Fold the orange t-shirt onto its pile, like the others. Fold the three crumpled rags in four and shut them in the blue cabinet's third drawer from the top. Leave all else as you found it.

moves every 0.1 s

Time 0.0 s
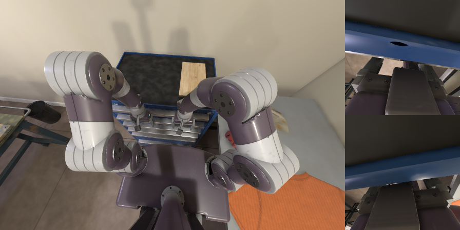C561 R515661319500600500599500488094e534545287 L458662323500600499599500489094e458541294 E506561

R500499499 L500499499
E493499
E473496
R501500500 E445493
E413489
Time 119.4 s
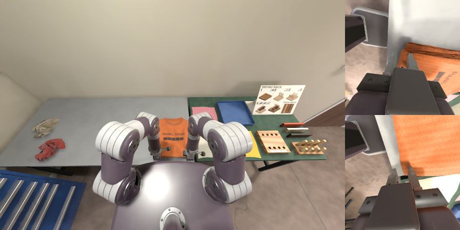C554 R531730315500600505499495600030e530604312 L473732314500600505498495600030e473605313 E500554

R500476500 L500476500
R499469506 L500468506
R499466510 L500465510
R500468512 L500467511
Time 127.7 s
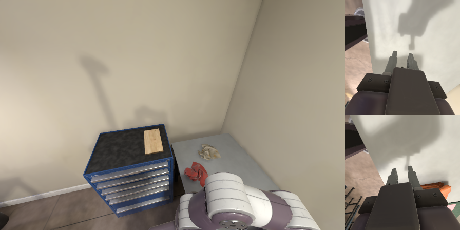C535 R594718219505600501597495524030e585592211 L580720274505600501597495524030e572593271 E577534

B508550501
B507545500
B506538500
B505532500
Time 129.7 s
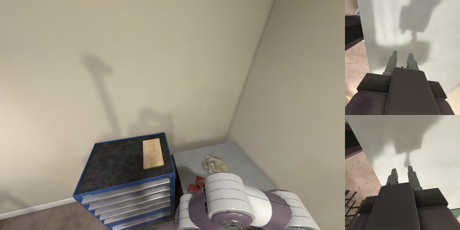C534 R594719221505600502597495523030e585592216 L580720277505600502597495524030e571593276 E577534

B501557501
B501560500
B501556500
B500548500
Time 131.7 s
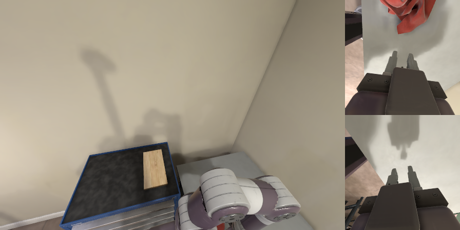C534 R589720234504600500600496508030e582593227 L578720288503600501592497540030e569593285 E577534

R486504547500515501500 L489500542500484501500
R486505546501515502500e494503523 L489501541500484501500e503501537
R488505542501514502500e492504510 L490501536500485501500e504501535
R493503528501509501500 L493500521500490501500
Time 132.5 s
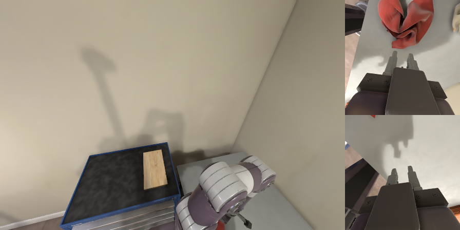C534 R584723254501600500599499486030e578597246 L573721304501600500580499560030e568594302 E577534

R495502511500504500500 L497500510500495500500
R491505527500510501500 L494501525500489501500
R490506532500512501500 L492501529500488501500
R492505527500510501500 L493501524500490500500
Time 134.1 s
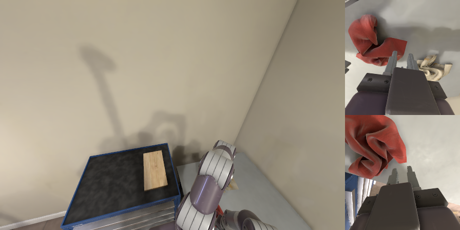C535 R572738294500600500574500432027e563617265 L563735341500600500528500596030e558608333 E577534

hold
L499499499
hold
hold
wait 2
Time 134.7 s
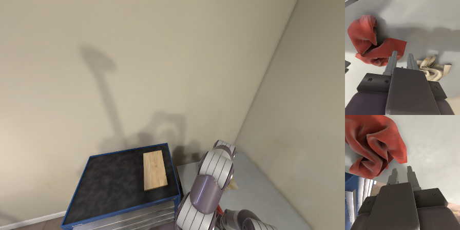C535 R572738294500600500574500432027e563618265 L563736342500600500528500596030e558608334 E577534

L500499498
hold
hold
L500499499
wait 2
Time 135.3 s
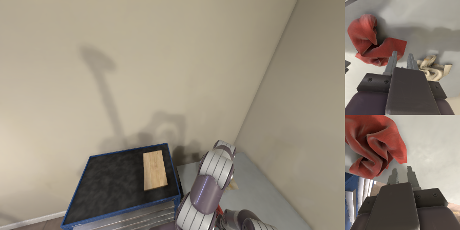C535 R572738294500600500574500432027e563618265 L563736341500600500528500596030e558608334 E577534

R500502500500501500500 L499503498
R502506501500502500500 L499508497
R504512502500504500500 L499514497
R505516503500505499500 L500519497
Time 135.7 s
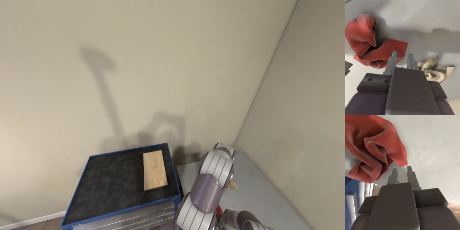C535 R573742295500600500571500429027e564622265 L563740341500600500528500596030e558612334 E577534

R504518503501505499500 L499523496
R502520502501504500500 L499524497
R501520501501503500500 L499524498
R500519500 L500523499
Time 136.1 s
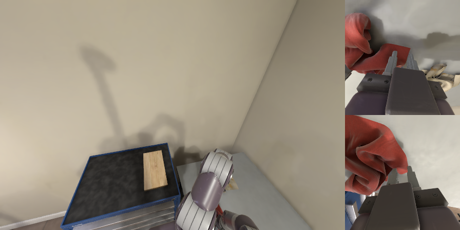C535 R574750296500600500567500426027e564631264 L563751340500600499528501596030e558623333 E577534

R499515499 L500518499
R499510498 L500513499
R499505499 L499507499
L499502500501500500497
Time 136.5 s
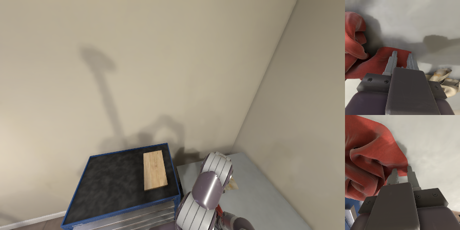C534 R574754297500600501567501426027e564637263 L563756340500600500528500596029e558629333 E577534

hold
R500502498
L500502500
hold
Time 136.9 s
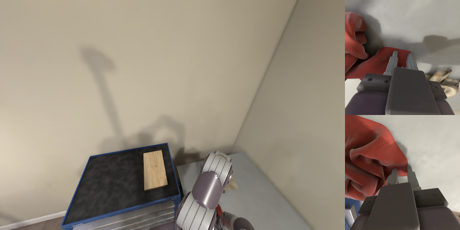C534 R574754297500600501567501426027e564637263 L563756340500600500528500596027e559629334 E577534

R499502498499500500500
hold
hold
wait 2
R499501498499500500494 L500502499500500499494
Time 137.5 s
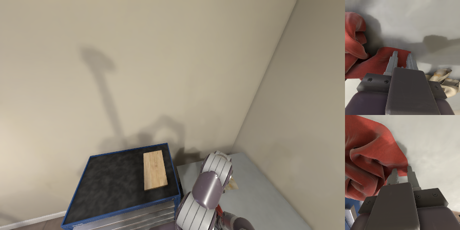C534 R574754297500600501567501426027e564637264 L563756340500600500528500596027e559629335 E577534

R499501499499500500490 L500502499500500499490
R499501499 L500502499501500500490
R499501499500500500495 L499502499501500500494
L499502498
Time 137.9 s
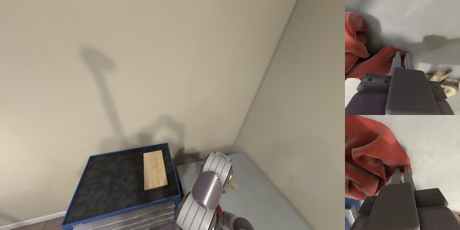C534 R574754297500600501567501426012e564637263 L563756340500600500528500596013e559629334 E577534

R499501498500500500497 L499502498500500500496
hold
R500501498499500500497 L499502498500500500497
L499502497
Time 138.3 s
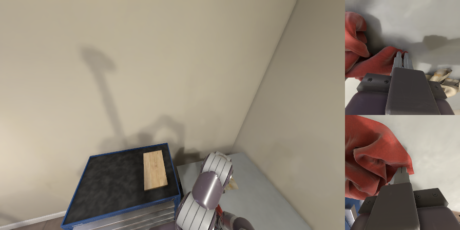C534 R574754297500600501567501426001e563637263 L563756340500600500528500596008e559629333 E577534

R500501498499500500507
L499502497
hold
R499501498
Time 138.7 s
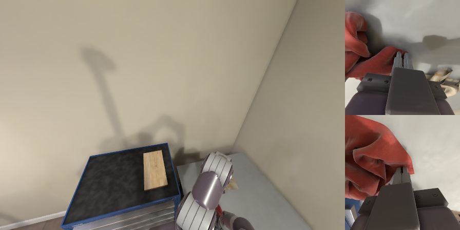C534 R574754297500600500567500426005e563637263 L563756339500600500528500596008e559628333 E577534

hold
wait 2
R499501498500500500495
hold
hold
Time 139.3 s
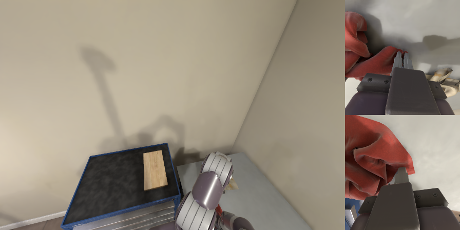C534 R574754297500600500567500426000e563637263 L563756339500600500528500596008e559628333 E577534

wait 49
E494502
E475507
E445516
E412526
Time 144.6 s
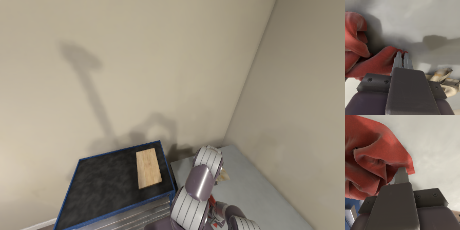C537 R564753306500600500576500435000e558636271 L548755347500600500515500599008e545628340 E570537

E381535
E359542
E346546
E343547
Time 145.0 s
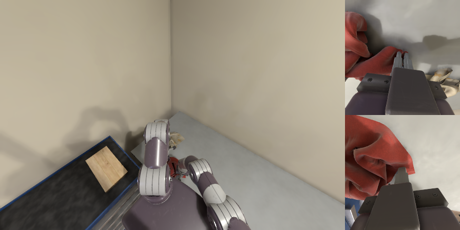C547 R511750330500600500599500488000e525632298 L475751355500600500458500591008e476624348 E536547

E352544
E370538
E396530
E430521
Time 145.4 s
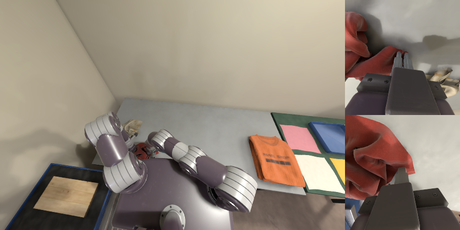C556 R458747323500600500591500541000e487629303 L415748326500600500417500556008e419621320 E505556

hold
hold
hold
hold
hold
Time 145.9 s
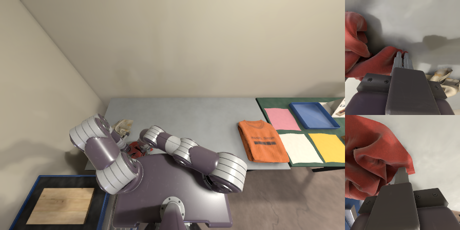C557 R450746319500600500587500549000e481629302 L407748318500600500412500548008e412621313 E500557

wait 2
R502497499
R503493500
R502490501
R502489501500499500512
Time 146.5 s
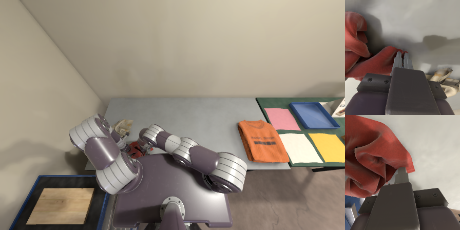C557 R451744320500600500587500549000e480626302 L407748318500600500412500548008e412621313 E500557

R503492501499498501500
R502495503498498503517
R502498503497498504500
R502498504498497504507
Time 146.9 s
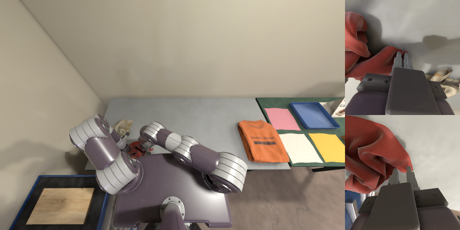C557 R451742321496600497586505551023e481623305 L407748318500600500412500548008e412621313 E500557

R502499503498497503500
R501501501499498502500
R501507500
R501511499500500501500
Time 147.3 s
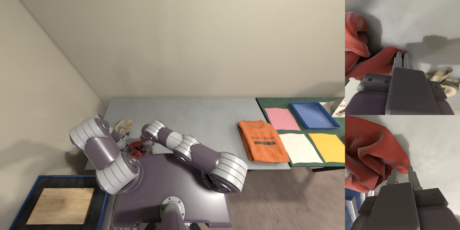C557 R451742322493600496584508554030e483625306 L407748318500600500412500548008e412621313 E500557

R501512499
R501509499
R501505499
hold
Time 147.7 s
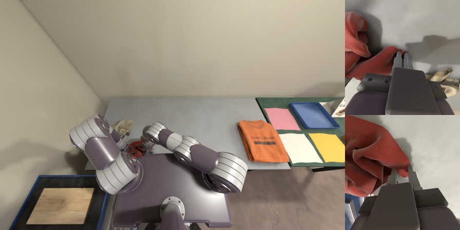C557 R451746322493600496584508554030e483628306 L406748319500600500412500548008e411621313 E500557

hold
hold
hold
hold
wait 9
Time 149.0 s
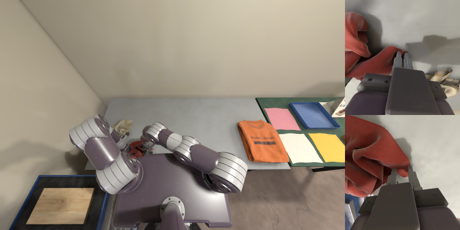C557 R451746322493600496584508554030e483628306 L406748318500600500412500548008e411621313 E500557

R501504499499500500493
hold
hold
R500504498500500501500
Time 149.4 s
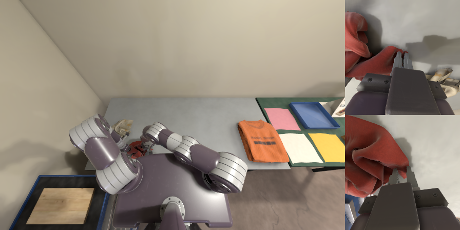C557 R451746322494600495584508554024e483628306 L406748318500600500412500548008e411621313 E500557

R500504498500500501495
hold
hold
hold
R500504498499500501495
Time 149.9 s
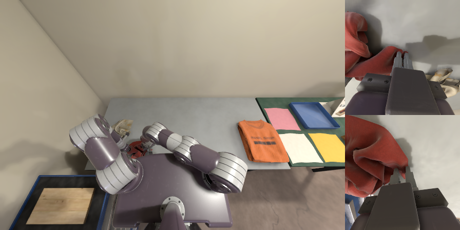C557 R451746322493600496584508554019e483628306 L406748318500600500412500548008e411621313 E500557

hold
hold
hold
R501504498500500500495
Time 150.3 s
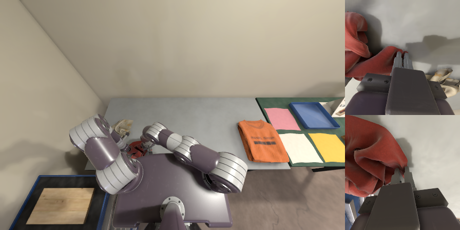C557 R451746322493600495584508554014e483629306 L406748318500600500412500548008e411621313 E500557

R500504498
hold
hold
R501503498499500500497
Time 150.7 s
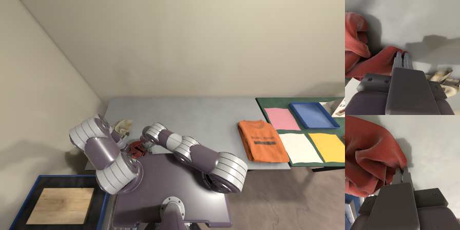C557 R450746322493600496584508554008e483629306 L406748318500600500412500548008e411621313 E500557

hold
hold
R501503498500500500500
R500503498
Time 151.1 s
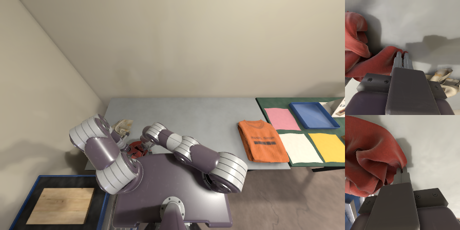C557 R450746322493600496584508554004e483629306 L406748318500600500412500548008e411621313 E500557

hold
hold
hold
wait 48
R505496500500498499500 L503495501500502500500
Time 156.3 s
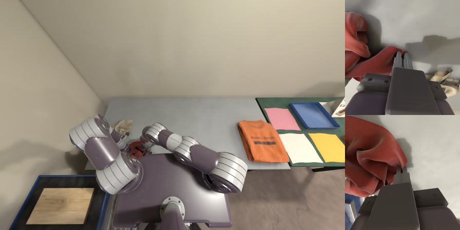C557 R450746322493600496584508554004e483629305 L406748318500600500412500548008e411621313 E500557

R509487502501496498500 L505486503500504500500
R512475506502494498500 L507476506500506500500
R516467507502493497500 L510467508500508500495
R518461508503492496500 L511461509500509500500
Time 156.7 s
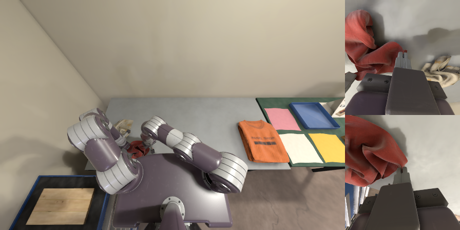C557 R456736324497600498579504561004e483618307 L410737321500600500418500557002e415611314 E500557

R519460508503491496500 L512461509500510499500
R518458509501489497500 L512460509500511499500
R517458509500488498500 L512459509500511500500
R517459508500489499500 L512458508500511500500
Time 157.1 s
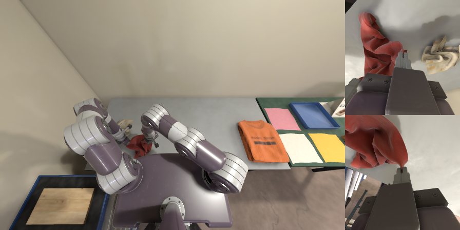C557 R463718328500600500569500573004e485600310 L414720325500600501427499569002e420595315 E500557

R517458508500489500500 L513458508499511500500
R517458508500488500500 L513458508499512500500
R517458509500488499500 L514458508500512500500
R518459508500488499500e508480500 L515459508500511499500e513463500
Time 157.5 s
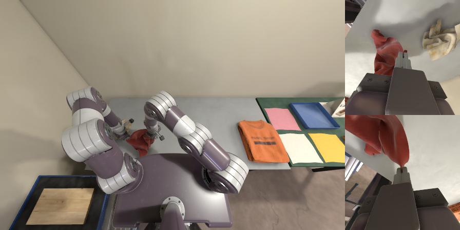C557 R470701332500600500555500583004e491583312 L419703329500600501440499580002e426579314 E500557

R519459509500488499500 L515459508499511499500
R520462509500488500500 L516462509499512500500
R522463510500488500500 L517463510500512500500
R524464510501488499500 L519463511502512500500
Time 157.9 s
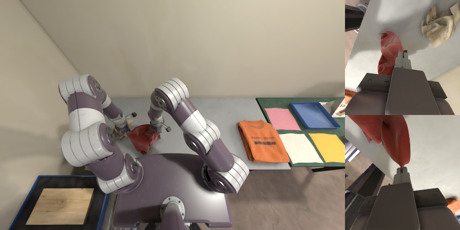C557 R478685336500600500540500592004e500569311 L425687333500600501454499589002e434565311 E500557

R525464511503488499500 L520463512503513500500
R527464512504488499500 L522464513503514501500
R529464513504488498500 L523465515504514501500
R531466513504488498500 L525466516504513500500
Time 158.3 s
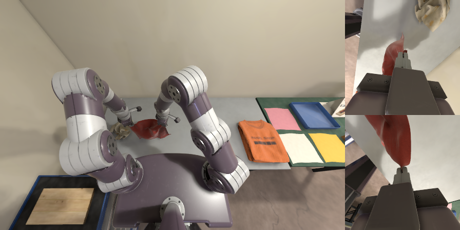C557 R489670342500600506523494597004e511556309 L434672340499600507472493596002e442554305 E500557

R532468513504488499500 L527467516503513500500
R533470513504488499500 L528468515503514501500
R534471513504488498500 L529470515504514501500
R535474512504489498500 L530474513504513500500
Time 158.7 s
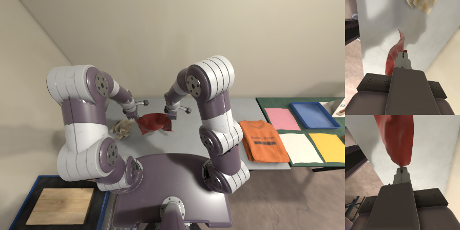C557 R503658348500599512506488599004e522547305 L445660347499599512491488599002e449547298 E500557

R536477511504490499500 L531476513505511500500
R537480511505494499500 L533480512505507500500
R538482511507498499500 L536482512506503500500
R539484511507500499500 L538484510507501499500
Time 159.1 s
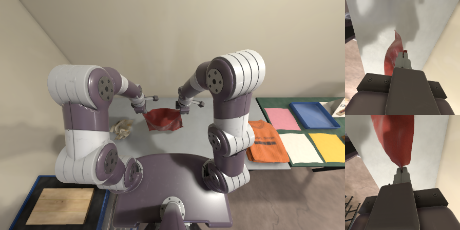C557 R518651352499598519499481598004e533541300 L459652352499598519499481598002e455544294 E500557

R538486509506500499500 L537486508506500499500
R532490507505500499500 L531490506505500499500
R523493505504500500500 L522493505504500499500
R513496503 L512496503
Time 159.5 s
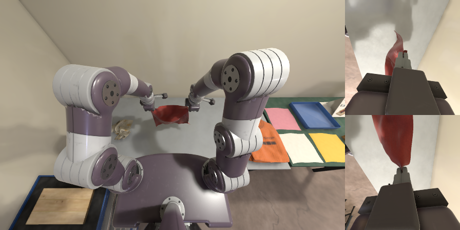C557 R530647356499597526499474597004e539538298 L470648355500597526499474597002e459543292 E500557

hold
hold
hold
hold
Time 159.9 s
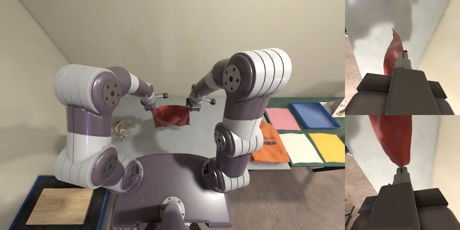C557 R531647356499597526499474597004e540538297 L470648355500597526499474597002e460543292 E500557

hold
L500500498
R499499499
hold
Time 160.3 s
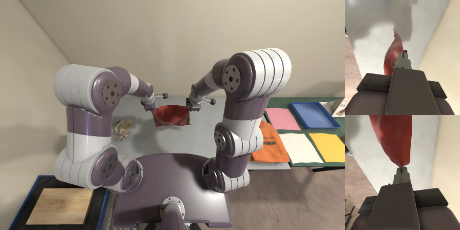C557 R530647356499597526499474597004e540538297 L470649355500597526499474597002e460543292 E500557

hold
hold
hold
hold
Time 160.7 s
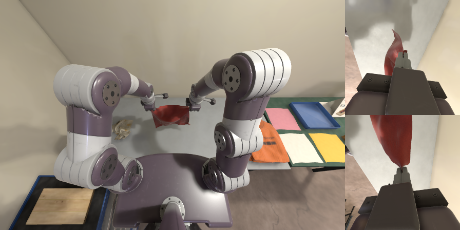C557 R530647356499597526499474597004e540538297 L470649355500597526499474597002e460543292 E500557

hold
hold
hold
hold
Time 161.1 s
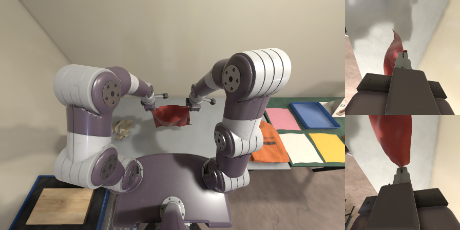C557 R530647356499597526499474597004e540538297 L470649355500597526499474597002e460543292 E500557

hold
hold
hold
hold
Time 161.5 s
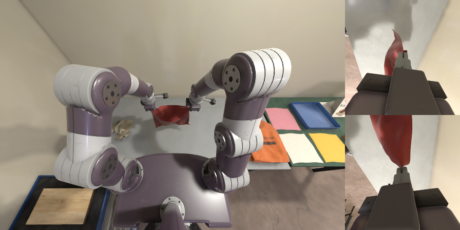C557 R530647356499597526499474597004e540538297 L470649355500597526499474597002e460543292 E500557

hold
hold
hold
hold
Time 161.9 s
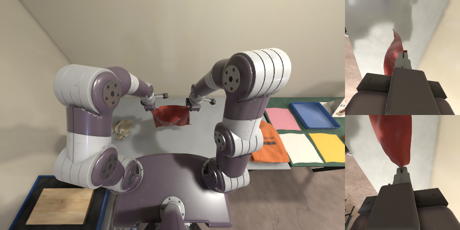C557 R530647356499597526499474597004e540538297 L470649355500597526499474597002e460543292 E500557

hold
hold
hold
hold
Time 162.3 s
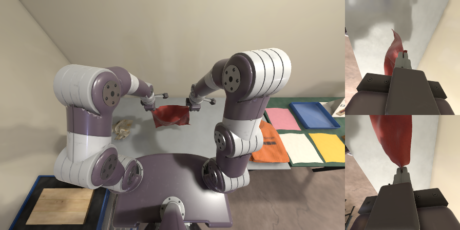C557 R530647356499597526499474597004e540538297 L470649355500597526499474597002e460543292 E500557

hold
hold
hold
hold
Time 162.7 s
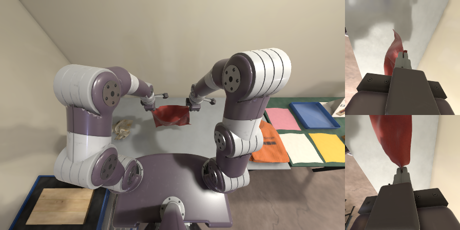C557 R530647356499597526499474597004e540538297 L470649355500597526499474597002e460543292 E500557

hold
hold
hold
hold
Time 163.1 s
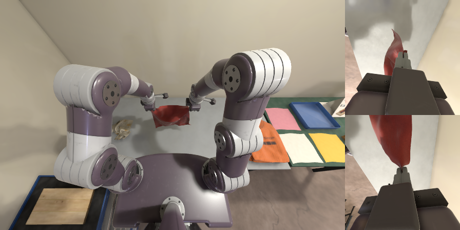C557 R530647356499597526499474597004e540538297 L470649355500597526499474597002e460543292 E500557

R501502504 L499502504501500500500
R502506511501500500500 L498505511
R503511519502500500500 L497510520502500501500
R503515523502500500500 L496513525
